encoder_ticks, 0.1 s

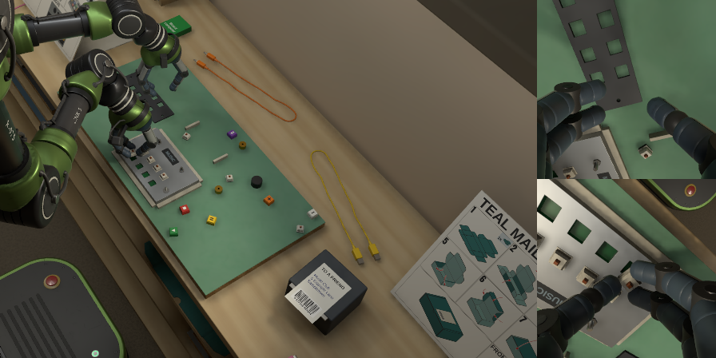R joints -45 -2 88 -40 -87 -87, 388 -14 66, 0 0 -100, -70 71 0, 5, tips 0 -13 145, 12 12 146, -12 8 146. L joints -14 2 88 6 -50 171, 530 98 92, 0 0 -100, 93 -36 0, 32, tips 0 25 146, 12 -24 146, -12 -24 147. Torso joints 804. Base. Camera -6 -851 1215, 42 42 -80, 80 -60 10
1535,2024,3053,1590,1055,1055,5,0,-13,145,12,12,146,-12,8,146,1884,2074,3048,2112,1474,3993,32,0,25,146,12,-24,146,-12,-24,147,804,0,0,2048

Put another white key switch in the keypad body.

1535,2021,3052,1590,1068,1043,0,0,-9,144,12,7,144,-12,6,145,1884,2074,3049,2112,1473,3993,32,0,25,146,12,-24,146,-12,-24,147,804,0,0,2048
